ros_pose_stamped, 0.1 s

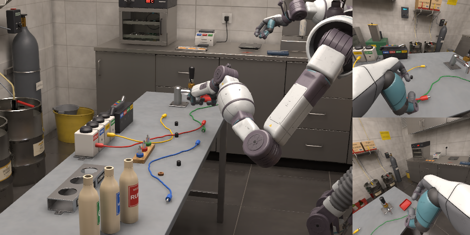R 589 -427 1188, 49 42 -76, 66 -75 1, 14, tips 24 34 133, 26 82 135, 9 54 93. L 678 66 925, 16 -54 -83, -96 -29 0, 20, tips 24 -30 133, 25 -87 135, 9 -54 93. Base. Camera -308 2312 1586, 43 -86 -28, -89 -45 1
right_pose: {position: {x: 0.5891, y: -0.4271, z: 1.1876}, orientation: {x: -0.877, y: -0.335, z: -0.324, w: 0.118}}
right_gripper: {position: 0.0138}
right_thumb: {thumb_x: 0.0236, thumb_y: 0.0341, thumb_z: 0.1333}
right_index: {index_x: 0.0258, index_y: 0.0821, index_z: 0.1353}
right_middle: {middle_x: 0.0087, middle_y: 0.0544, middle_z: 0.0928}
left_pose: {position: {x: 0.6783, y: 0.0664, z: 0.9251}, orientation: {x: 0.767, y: -0.570, z: 0.235, w: 0.176}}
left_gripper: {position: 0.0202}
left_thumb: {thumb_x: 0.0240, thumb_y: -0.0300, thumb_z: 0.1333}
left_index: {index_x: 0.0252, index_y: -0.0866, index_z: 0.1352}
left_middle: {middle_x: 0.0086, middle_y: -0.0544, middle_z: 0.0928}
base: {forward: 0.0000, left: 0.0000, turn_left: 0.000}

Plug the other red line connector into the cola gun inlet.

right_pose: {position: {x: 0.5903, y: -0.4266, z: 1.1863}, orientation: {x: -0.877, y: -0.334, z: -0.324, w: 0.118}}
right_gripper: {position: 0.0142}
right_index: {index_x: 0.0256, index_y: 0.0828, index_z: 0.1354}
right_middle: {middle_x: 0.0088, middle_y: 0.0545, middle_z: 0.0924}
left_pose: {position: {x: 0.6784, y: 0.0388, z: 0.8809}, orientation: {x: 0.759, y: -0.585, z: 0.224, w: 0.176}}
left_gripper: {position: 0.0200}
left_thumb: {thumb_x: 0.0239, thumb_y: -0.0299, thumb_z: 0.1333}
left_index: {index_x: 0.0252, index_y: -0.0868, index_z: 0.1353}
left_middle: {middle_x: 0.0081, middle_y: -0.0541, middle_z: 0.0936}
base: {forward: -0.0001, left: 0.0001, turn_left: 0.000}
